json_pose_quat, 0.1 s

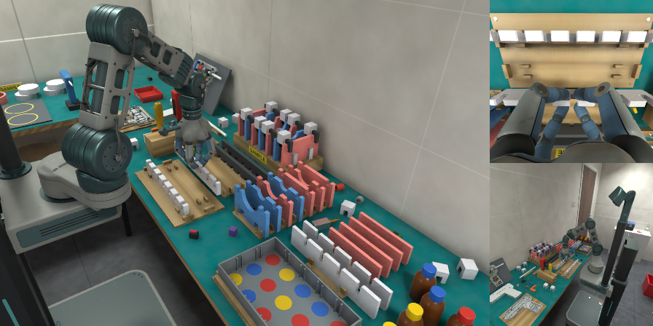R 425 -15 87, 1 0 -100, 71 70 1, 19, tips 0 -19 156, 19 0 156, 0 20 156, -20 0 157. Base. Camera -10 -923 699, 48 70 -53, 83 -56 1
{"arm": {"position": [0.425, -0.015, 0.087], "rotation": [0.003, 0.387, 0.922, 0.003], "gripper": 0.019, "thumb": [0.000, -0.019, 0.156], "index": [0.019, 0.000, 0.156], "middle": [0.000, 0.020, 0.156], "ring": [-0.020, 0.000, 0.157]}, "base": [0.000, 0.000, 0.000]}

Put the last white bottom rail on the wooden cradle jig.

{"arm": {"position": [0.393, -0.014, 0.084], "rotation": [-0.001, 0.387, 0.922, 0.002], "gripper": 0.005, "thumb": [0.000, -0.015, 0.155], "index": [0.015, 0.000, 0.154], "middle": [0.000, 0.014, 0.154], "ring": [-0.012, 0.000, 0.153]}, "base": [0.000, 0.000, 0.001]}
